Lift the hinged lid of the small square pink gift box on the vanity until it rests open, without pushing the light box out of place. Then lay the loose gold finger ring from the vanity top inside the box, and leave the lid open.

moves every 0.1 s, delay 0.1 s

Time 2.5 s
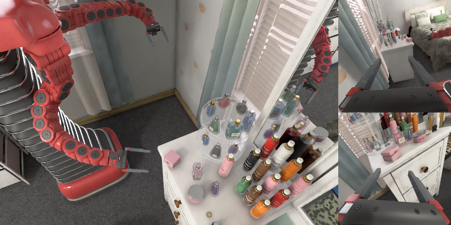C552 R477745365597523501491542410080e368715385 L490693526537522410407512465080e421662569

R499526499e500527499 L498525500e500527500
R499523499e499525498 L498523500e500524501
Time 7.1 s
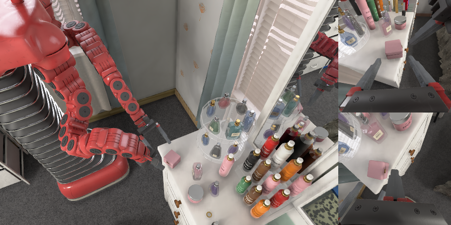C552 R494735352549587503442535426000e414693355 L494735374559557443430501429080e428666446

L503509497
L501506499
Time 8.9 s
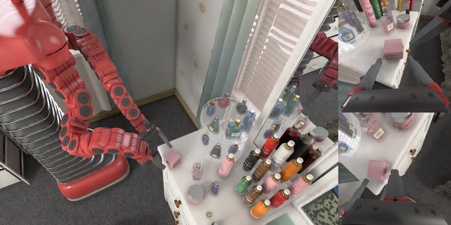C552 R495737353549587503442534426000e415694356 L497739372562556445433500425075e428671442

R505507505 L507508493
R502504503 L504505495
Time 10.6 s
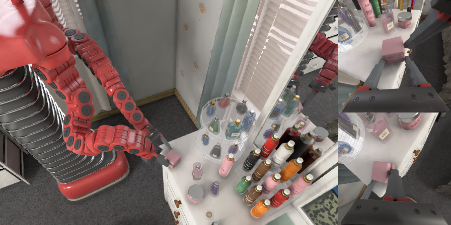C552 R499736357548588503442534426000e420695358 L500742369562556445434500425058e430675438

R510479512
R513481514
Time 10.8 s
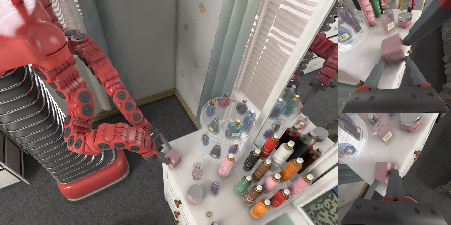C552 R500733358548587502442534426000e421693357 L500742369562556446434500425058e430675438

R514485516
R514487516
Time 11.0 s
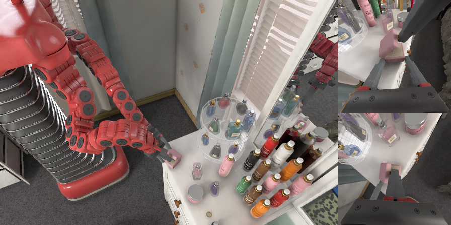C552 R502730360548587503442534426000e424691358 L500742369562556445434500425058e430675438

R515488517
R516490517
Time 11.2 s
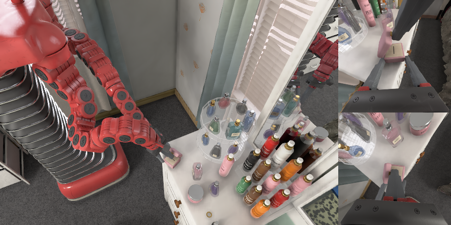C552 R505728363548587503442534426000e426690359 L500742369562556445433500425058e430675438

R515493517
R513496515
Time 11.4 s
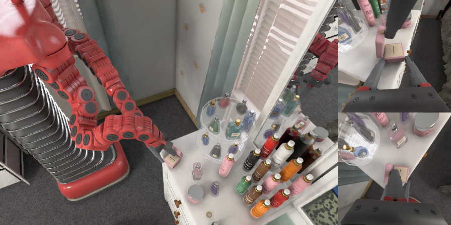C552 R508727366548587503442534426000e430689360 L500742369562556445433500425058e430675438

R509498511
R501497503
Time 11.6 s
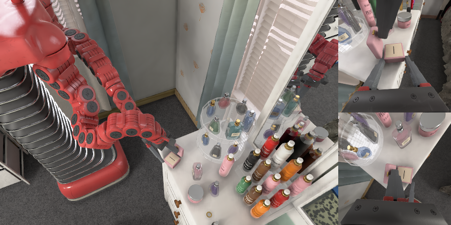C552 R510727368548587503442534426000e432688362 L500742369562556445434500425058e430675438

R495495496
R490493490
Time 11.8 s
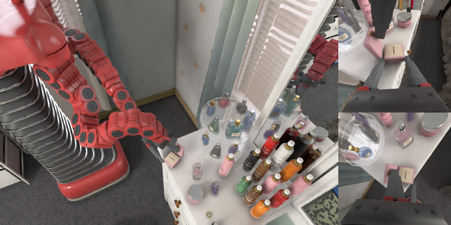C552 R510727369548587503442534426000e433688362 L500742369562556445433500425058e430675438

R489493489
R491494492
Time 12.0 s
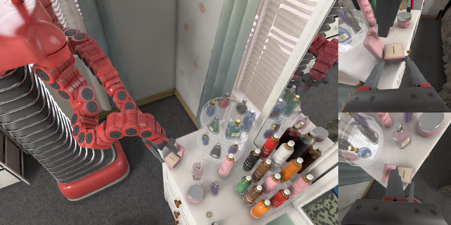C552 R509726367549587503442534426000e432688361 L500742369562556445433500425058e430675438

hold
hold
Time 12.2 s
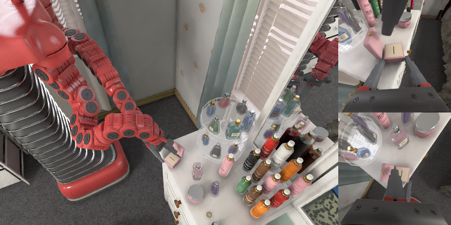C552 R508725366549587503442535426000e431687360 L500742369562556445433500425058e430675438

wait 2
R498499500500500500528 L498499501500500500512
hold
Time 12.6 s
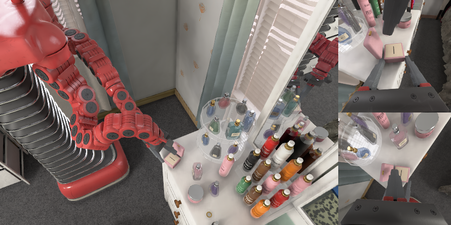C552 R508725365549587503442534426000e430687360 L500742369562556445433500425058e430675438

hold
hold
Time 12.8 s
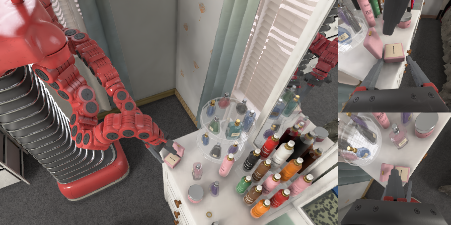C552 R507725365549587503442534426003e430687360 L500742369562556445433500425070e430675438

L499498500
hold
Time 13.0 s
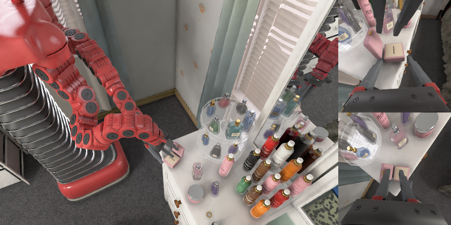C552 R507725365549587503442534426028e430687360 L500742369562556445433500425070e430675438

R500498497499500500500 L498497501
R502498491498499499500 L496496503
R506499478495497497500 L494492507
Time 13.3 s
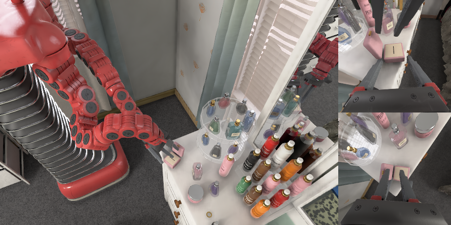C552 R507725365548587503442534426028e430687360 L500742369562556445433500425070e430675438

R510500464492494496500 L489486513499500500500
R513500451489492494500 L495483524499498500500
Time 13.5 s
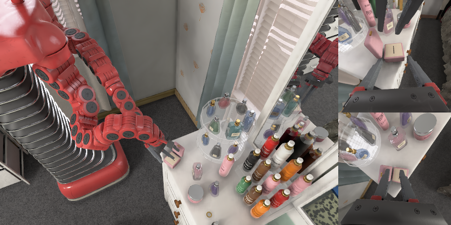C552 R508725363549587502443533425028e430687359 L499741369562556445433500425070e430674439

R515499444488490493500 L508484536498496500500
R515500439487490492500 L522486545498495500500
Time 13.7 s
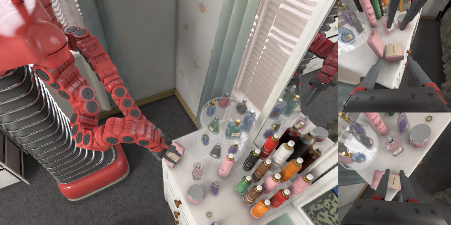C552 R511725355552586500448531420028e430687358 L498738372562555445434499425070e429672442

R516500437486490492500e510510492 L532487549497494500500
R516501437485490492500 L536487549497494500500
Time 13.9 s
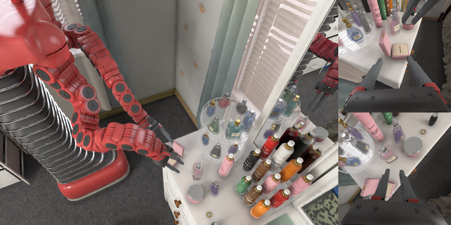C552 R514725345555583497454528416028e431687357 L500736379564555446436499423070e430670448

R517500436485490492500 L535487547497494500500
R518500437485490492500 L530488540497494500500
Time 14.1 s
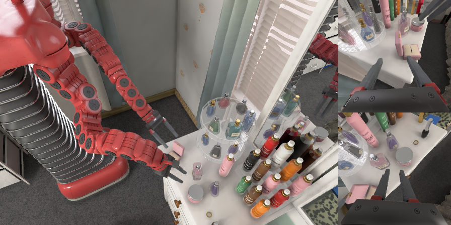C552 R516726335559581494460523411028e433689356 L506734387566554447439497421070e432669454

R519502439484490492500 L522490531
R521506447484490492500 L514493519498497499500
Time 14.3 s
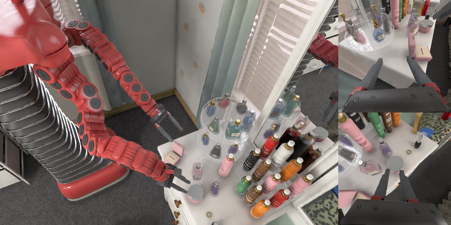C552 R520726324563577492467518407028e437689354 L512732395568553449442496419070e435669459

R522511459485491493500 L507496510
R522513473488492494500 L502498504
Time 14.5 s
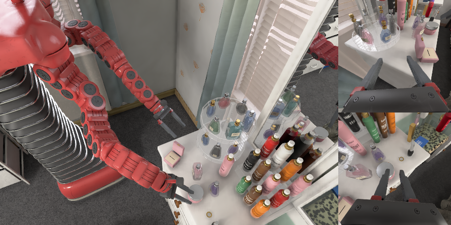C552 R524727312568573490475510404028e443689352 L516731399569552450444495418070e436669462

R517513486491495496500
R512509493493497497500
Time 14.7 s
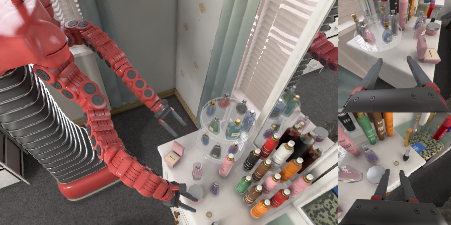C552 R527729309570571489479505402028e445689352 L516731399569552450444495417070e436669462

R507504498
R503500499
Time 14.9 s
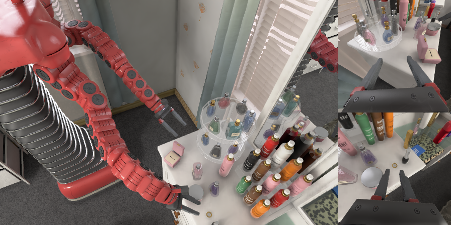C552 R530731307571569488481502402028e446690352 L516731400569552450444495417070e436669462

R501499500499500499500
hold
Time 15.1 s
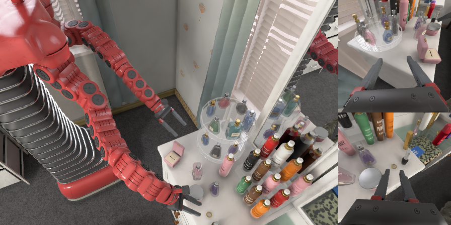C552 R531732307572568486481500402028e447690352 L516731400569552450444495417070e436669462

hold
hold
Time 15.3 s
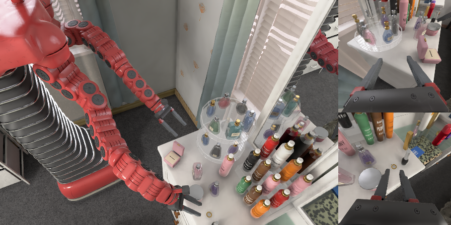C552 R531732307572568486481500402028e447691352 L516731400569552450444495417070e436669462

R502500501501502501500
R506503501501504503500
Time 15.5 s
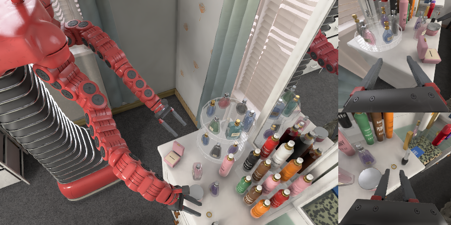C552 R531732307572568486481500402028e447691352 L516731400569552450444495417070e436669462

R514510499502508506500e530486511
R520517498502510508500
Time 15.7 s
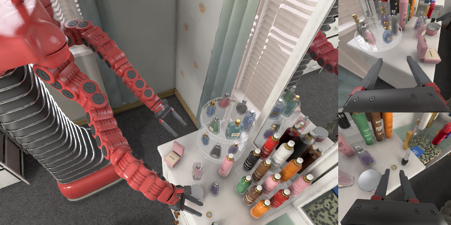C552 R533733306570570484477501403028e451689354 L516731400569552450444495417070e436669462

R524522498502509506500
R523522497
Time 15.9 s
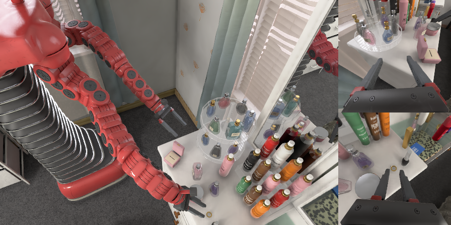C552 R536736306567572482473501404028e454687355 L516731400569552450444495417070e436669462

R518519498500502502500
R511513498
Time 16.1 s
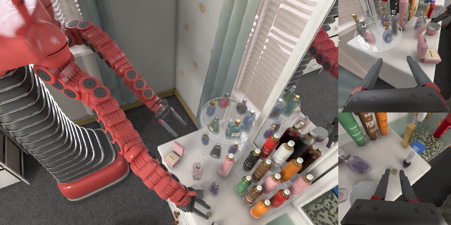C552 R540741305565574481470502405028e461683355 L516731400569552450444495417070e436669462

R505506499498500501500
R502502499
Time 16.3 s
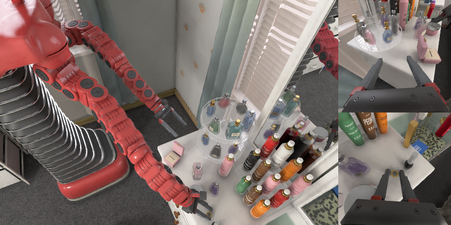C552 R543743305564574481470501405028e464679353 L516731400569552450444495417070e436669462

hold
hold
